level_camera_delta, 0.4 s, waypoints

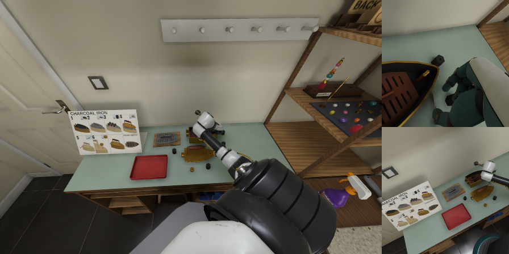R 153 662 576, -3 100 0, 83 2 56, 19, tips 15 23 124, 15 71 125, 7 43 74, -10 40 65, -21 39 60. Base. Camera 761, 0 72 70, 100 0 0

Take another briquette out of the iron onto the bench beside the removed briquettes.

R406508529526542509499t500500500i500499500m500500500r500500501l500500500 B500500500
